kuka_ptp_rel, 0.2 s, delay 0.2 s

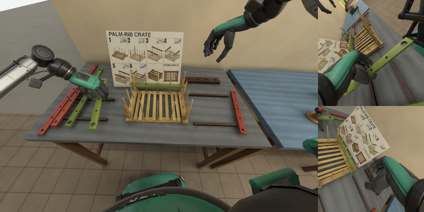R joints 84 81 -54 110 90 -75 10, 491 -333 265, 0 0 -100, 94 34 0, 40, tips 14 19 124, 21 74 125, 4 74 125, -12 75 122, -28 77 109. L joints 71 44 -59 80 104 -85 -71, 523 168 86, 1 0 -100, 19 98 0, 20, tips 17 -30 124, 21 -66 125, 4 -65 125, -12 -63 122, -28 -63 109. Torso joints 240. Base. Head -14 44. Camera 135 -19 465, 60 -17 -78, -23 -97 3

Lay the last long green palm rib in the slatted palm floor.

R: GRIP(40.1)
L: PTP_REL {A1 2.76, A2 1.87, A3 1.64, A4 4.93, A5 -1.42, A6 1.11, A7 11.76}
L: GRIP(5.3)
